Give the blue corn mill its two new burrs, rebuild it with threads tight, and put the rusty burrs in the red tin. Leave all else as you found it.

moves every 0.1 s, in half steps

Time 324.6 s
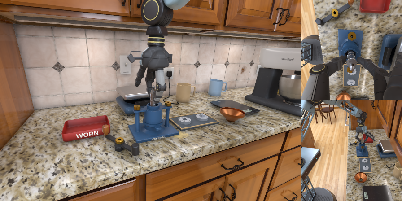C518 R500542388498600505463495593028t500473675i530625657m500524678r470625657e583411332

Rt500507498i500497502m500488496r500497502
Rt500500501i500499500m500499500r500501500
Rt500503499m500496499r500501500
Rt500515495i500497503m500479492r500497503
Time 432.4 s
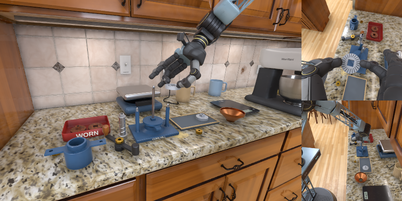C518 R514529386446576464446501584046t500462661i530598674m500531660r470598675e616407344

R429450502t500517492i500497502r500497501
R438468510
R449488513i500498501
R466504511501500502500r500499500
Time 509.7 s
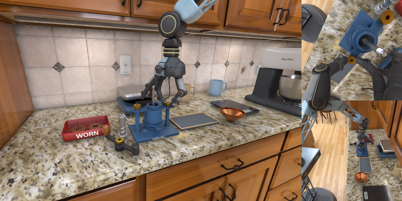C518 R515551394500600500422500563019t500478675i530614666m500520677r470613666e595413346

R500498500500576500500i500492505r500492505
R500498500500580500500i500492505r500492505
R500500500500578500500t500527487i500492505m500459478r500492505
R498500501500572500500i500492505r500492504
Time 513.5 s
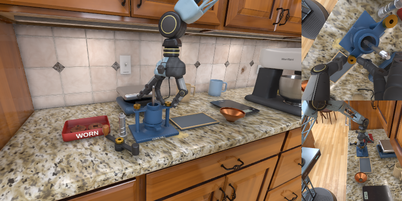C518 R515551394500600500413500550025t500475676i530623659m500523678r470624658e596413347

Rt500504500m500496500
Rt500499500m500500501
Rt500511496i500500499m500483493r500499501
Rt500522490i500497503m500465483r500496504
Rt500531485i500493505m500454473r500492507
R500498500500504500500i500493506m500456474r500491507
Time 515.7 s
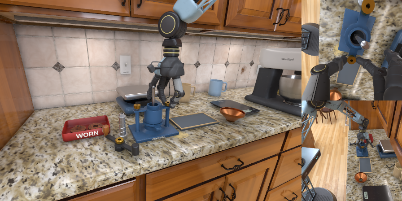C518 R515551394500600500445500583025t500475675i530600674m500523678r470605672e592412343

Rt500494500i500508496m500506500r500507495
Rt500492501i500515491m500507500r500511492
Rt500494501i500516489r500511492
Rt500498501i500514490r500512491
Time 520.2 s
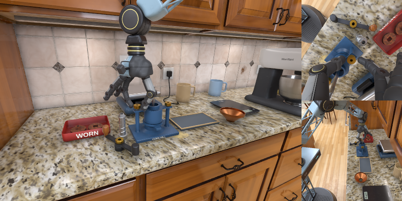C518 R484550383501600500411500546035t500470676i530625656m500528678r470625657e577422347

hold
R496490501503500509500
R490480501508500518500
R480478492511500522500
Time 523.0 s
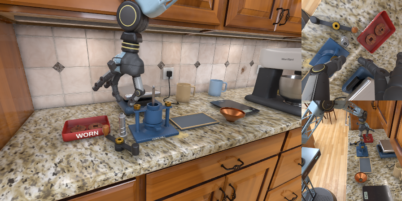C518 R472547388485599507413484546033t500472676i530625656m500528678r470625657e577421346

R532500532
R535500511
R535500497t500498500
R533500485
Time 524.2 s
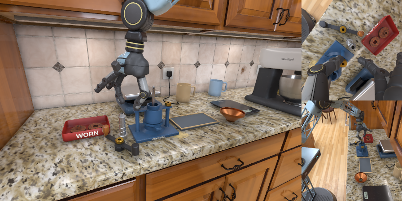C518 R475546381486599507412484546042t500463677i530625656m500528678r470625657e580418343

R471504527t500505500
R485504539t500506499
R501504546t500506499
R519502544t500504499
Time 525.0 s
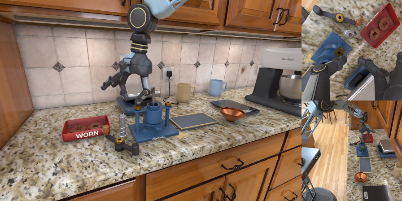C518 R479547391485599508413483546030t500474675i530625656m500528678r470625657e581420347

R528500472
R515500461t500493502
R498504456t500492502
R481506462t500493501
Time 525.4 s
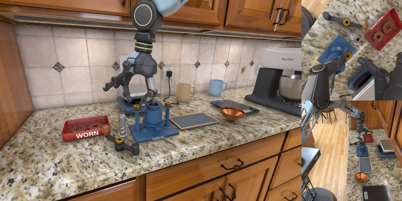C518 R482546384485599508412483545035t500470676i530625656m500528678r470625657e584416343

R472506467499500498500t500495501
R479508473495500491500
R494508483491500486500
R516514505489502480500t500502500
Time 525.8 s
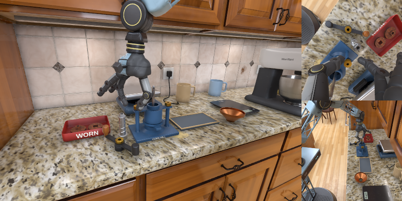C518 R480548379492600504411491546039t500466676i530625656m500528678r470625657e579418343

R531518523489502480500t500503499
R524514522494500487500t500503499
R511506509
Rt500502500
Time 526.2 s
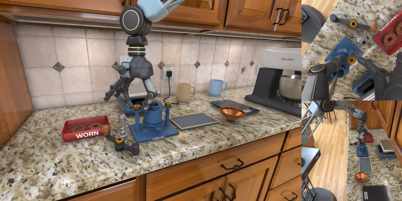C518 R484550382500600500411500546036t500468676i530625656m500528678r470625657e577422347

R499500498500500500500
hold
hold
R494488502505500509500
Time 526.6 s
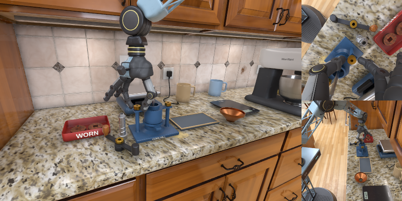C518 R484550382500600500411500546035t500470676i530625656m500528678r470625657e577422347

R487480504509500516500
R481480494511500520500
R472490484509500520500
R464496487507500515500
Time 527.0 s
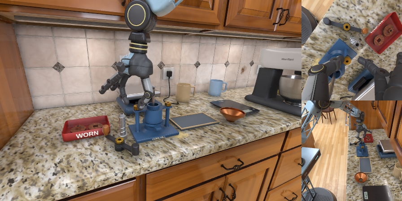C518 R479547381487599507412485546039t500465677i530625656m500528678r470625657e581417343

R460500499t500505499
R463502516t500506499
R472502530t500507499
R488502540t500506499
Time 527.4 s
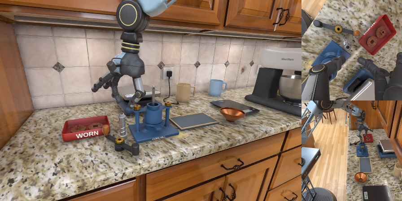C518 R472547384485599508413483546034t500471676i530625656m500528678r470625657e577420344

R503504541t500504499
R516502537t500501499
R526500527t500499500
R534498514t500497501e526492508
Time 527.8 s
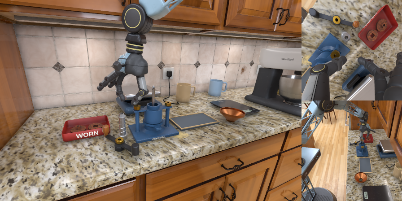C518 R476547391485599508413483546032t500473675i530625656m500528678r470625657e578421347

R538500500
R535500486
R528502472t500495501
R513502462t500494501
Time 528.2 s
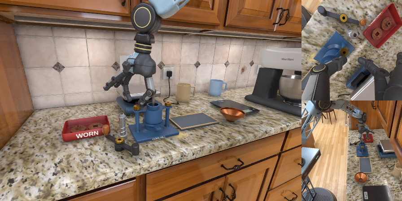C518 R482547388485598508413483545031t500473675i530625657m500528678r470625657e584418346

R500504456t500493501
R484504459t500494501
R470506468t500496501
R461506484t500498501
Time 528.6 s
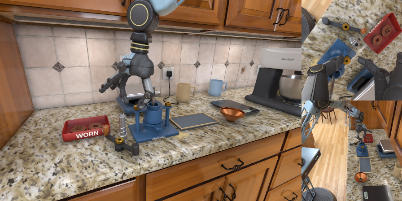C518 R479547381485599508412483545039t500465676i530625657m500528678r470625657e582416342

R460504499t500501501
R465502516t500503500
R471502527t500505500
R475502521t500506499
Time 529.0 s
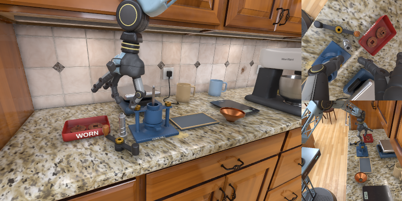C518 R472547383485599508413484546038t500466677i530625656m500528678r470625657e577420344

R483504506t500506499
R501502478
R523498461500500500500t500502500
R542500469496500493500
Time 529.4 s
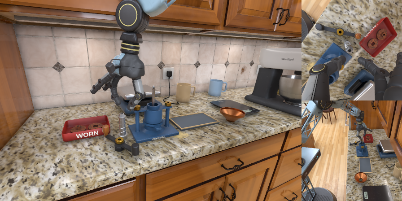C518 R474547378486599508413484546034t500470676i530625656m500528678r470625657e577419343

R553506489491500484500t500499500
R550516517489500478500
R542520532489500478500
R526514527
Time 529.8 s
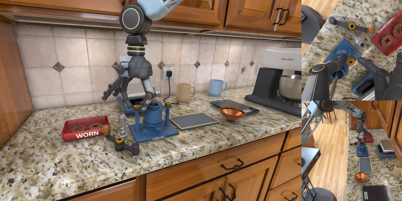C518 R484550382499600501411499547035t500469676i530625657m500528678r470625657e578421346

R510506511496500495500
hold
hold
R495490504504500507500
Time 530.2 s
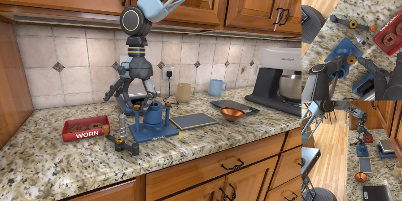C518 R484551382500600500411500546035t500469676i530625657m500528678r470625657e577422347

R488480502509500516500
R480480492511500522500
R473490484511500520500t500501500
R465496489506500513500
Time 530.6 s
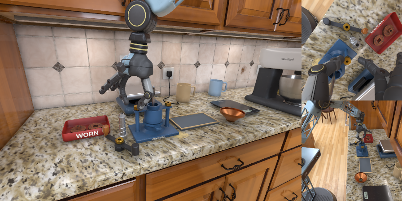C518 R479547381487599507412485546039t500466677i530625657m500528678r470625657e581417343

R461500496t500504499
R469502496501500502500t500505499
R485504488500500500500t500506499
R516502484496500493500t500504499
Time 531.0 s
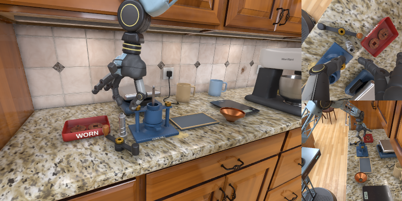C518 R474548379486599507412484546034t500470676i530625657m500528678r470625657e578419342

R541504491492500484500t500501500
R549514513489500480500t500499500
R542520530489500480500
R524516528
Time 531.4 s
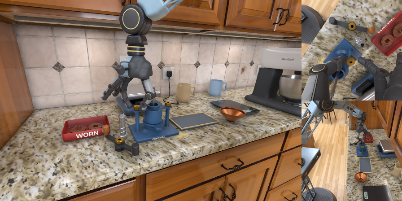C518 R483550382499600501411499546034t500470676i530625657m500528678r470625657e577421345

R510506511496500495500
hold
hold
Rt500501500m500498500
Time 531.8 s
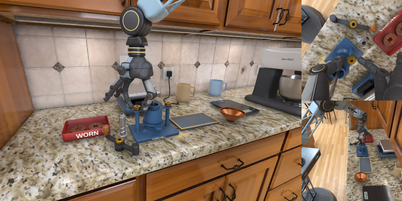C518 R484551382500600500411500546035t500470676i530625657m500528678r470625657e577422347

Rt500505500m500495500
hold
Rt500505500m500495500
Rt500505500m500495500
Rt500505500m500495500
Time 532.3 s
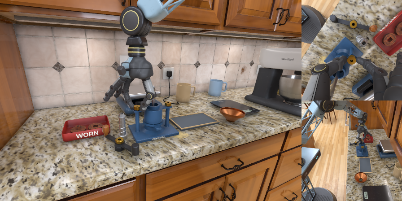C518 R484551382500600500411500546025t500475676i530625657m500523678r470625657e577422347

Rt500505498i500498502m500491497r500498501
Rt500517493i500494505m500473488r500493506
R500500500500504500500t500527487i500493506m500459477r500493506
R500500500500530500500t500525488i500492506m500462480r500492506e496500495
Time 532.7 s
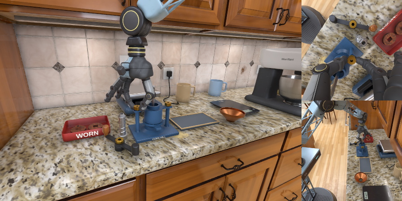C518 R484551382500600500412500547020t500477675i530620660m500520677r470620661e577422347

R500500500500556500500t500526488i500492506m500461479r500492506
R500498500499570498500t500526488i500492506r500492506
R500498500499572498500t500526488i500492505m500460478r500492505
R500498500500574500500i500492505r500492505
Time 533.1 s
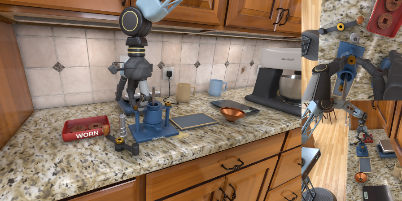C518 R484551382500600500448500585019t500478675i530610668m500520677r470609669e574421343

R500498500500574500500i500492505m500460479r500492505
R500498500500572500500i500492505r500492505
R500498500500572500500i500492505r500492504
R500498500500572500500i500492504r500493503
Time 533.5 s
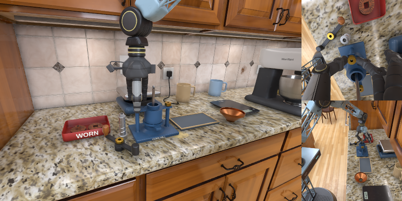C518 R484551382500600500498500600019t500478675i530600674m500520677r470599674e571420337

R500498500500568500500
R500498500500544500500r500496502
Ri500497501
hold
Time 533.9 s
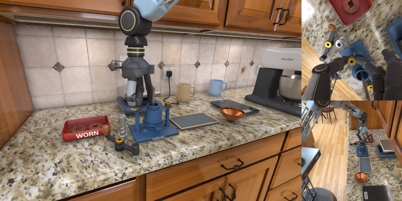C518 R483551382500600500524500597019t500478675i530595676m500520678r470595676e569419334

Rt500525489m500461480
Rt500519492m500470486
Rt500507498i500501500m500489497
R506500500499496498500t500499500m500500501
R506500500499488498500m500501500
R506500498499478498500t500500499
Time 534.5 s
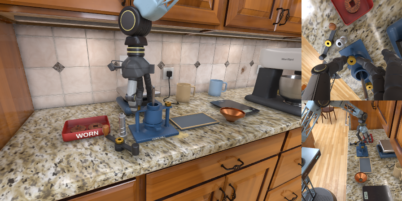C518 R484551382500600500519500598024t500475675i530595676m500522679r470594677e569419334

R504500499500468500500t500500499m500500499
R504500501500456500500t500498499m500502499
R503500501500444500500t500495500i500509495m500505499r500510495
R503500501500434500500t500494501i500517491m500505500r500519490
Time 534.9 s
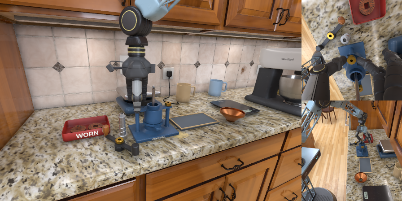C518 R484551382500600500484500599029t500472675i530599674m500525677r470599674e571419337

R500500500500428500500i500520488r500523486e519506532
R500500500500426500500t500499501i500516489
R500500500500428500500i500511491r500512491
R502500499500428500500i500509492r500508493
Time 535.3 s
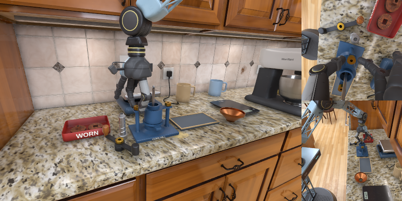C518 R484551382500600500436500576034t500470676i530619661m500528678r470620661e575421343

R502500499499428498500
R500500500499434498500i500504497r500503497
R500500500500458500500
hold
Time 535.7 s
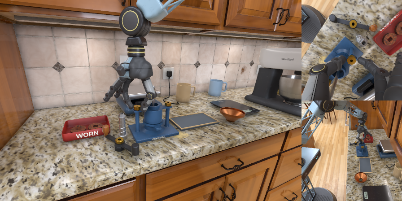C518 R484551382500600500411500546034t500470676i530625657m500528678r470624657e577422347

hold
hold
Rt500502500m500499500
Rt500505500m500495500
Rt500505500
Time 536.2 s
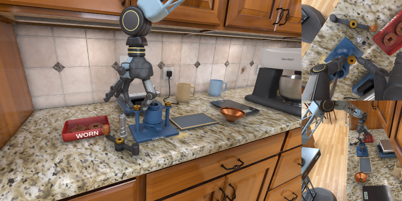C518 R484551382500600500411500546029t500473676i530624657m500525678r470624657e577422347

Rt500505500m500495500
Rt500505500m500495500
Rt500501500m500499500
Rt500511496i500497502m500483494r500497503
Rt500523490i500494505m500466484r500494505
R500500500500504500500t500529486i500493506m500458477r500493506
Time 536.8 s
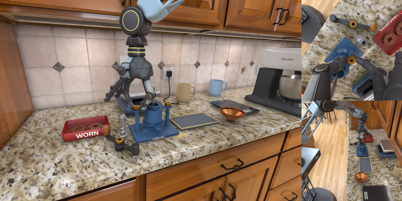C518 R484551382500600500411500547020t500477676i530621660m500521678r470622659e577422347

R500500500500524500500t500527487i500492506m500461479r500492506
R500498500500548500500i500492506r500492506
R500498500497560499500t500526488i500492506r500492506
R500498500497560499500i500492505m500461480r500492505
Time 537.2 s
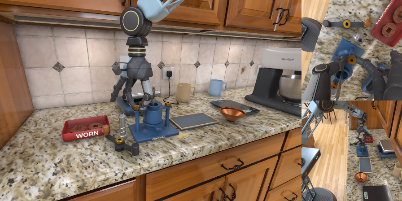C518 R485551383500600500428500569019t500478675i530612667m500520677r470613666e576421344

R497498497500540500500i500492505r500492505
Ri500492505m500463481r500492505
Ri500492505r500492505
Rt500526489i500493504m500463481r500492504
